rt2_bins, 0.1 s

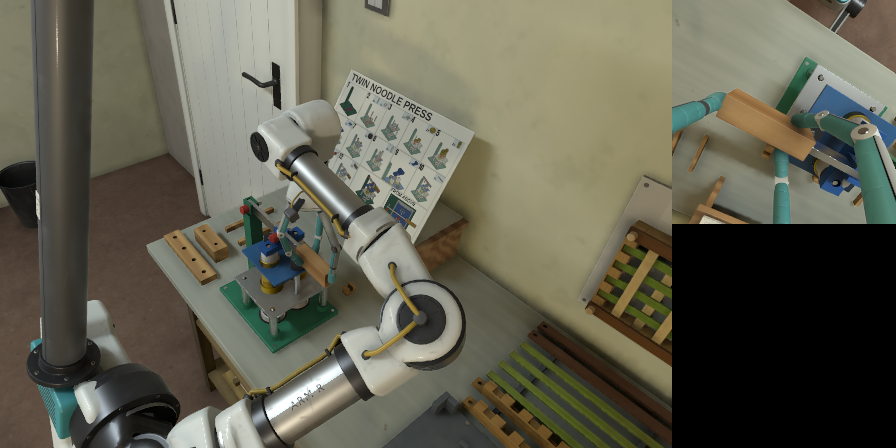R 520 27 246, 0 1 -100, 0 100 1, 56, tips 0 -70 200, 16 6 202, -16 5 202. Base. Camera 91 -538 929, 51 58 -64, 77 -63 4

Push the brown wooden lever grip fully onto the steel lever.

0 128 132 128 128 128 128 195 128 128 128 128 128 128 128 128 128 128 128 128
